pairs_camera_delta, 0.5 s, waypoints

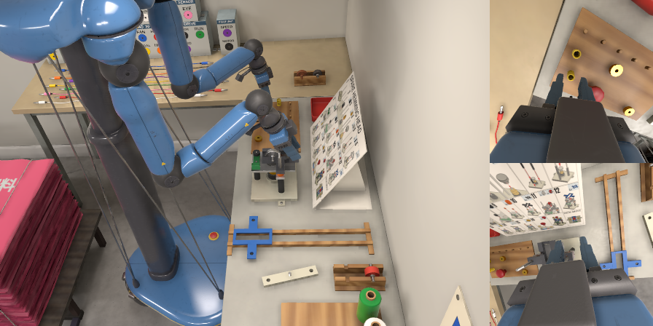R 152 -36 1367, 51 57 64, -3 76 -65, 34. L 89 -286 1867, 26 67 70, 21 67 -71, 32. Base. Camera 1175, -9 -71 -69

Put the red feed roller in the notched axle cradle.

R: position x=+101 y=+140 z=-83 rotation rx=-4.1 ry=+1.5 rz=+0.1 | L: position x=+0 y=+0 z=+0 | base forward=+0 left=+0 turn_left=+0.0
